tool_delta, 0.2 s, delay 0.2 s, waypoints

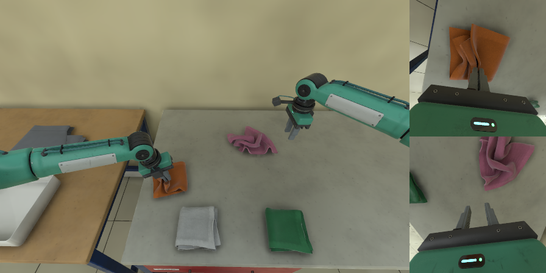R 341 515 516, 1 100 0, -2 0 100, 34. L -149 627 381, 24 97 6, 94 -25 24, 3. Base. Head 0 46. Camera 1482, 0 72 69, 100 0 0

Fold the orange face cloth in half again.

R500500500500500500500 L501521480510500501497 B499500500
